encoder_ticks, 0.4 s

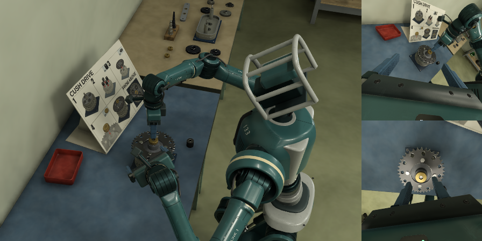R joints 103 -2 -81 69 -81 102 46, 458 73 1054, 0 0 -100, 45 -89 0, 52. L joints 20 69 31 118 -65 87 7, 375 318 1172, 54 -68 -50, -62 -72 30, 110. Torso joints 348. Base. Camera 4 1147 2168, 23 -70 -67, -94 -35 5
3218,2031,1124,2835,1127,3211,2569,52,2271,2829,2400,3389,1305,3038,2125,110,348,0,0,2048

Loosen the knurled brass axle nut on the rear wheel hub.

3214,2034,1123,2845,1125,3205,2590,49,2271,2829,2399,3389,1305,3038,2125,110,348,0,0,2048
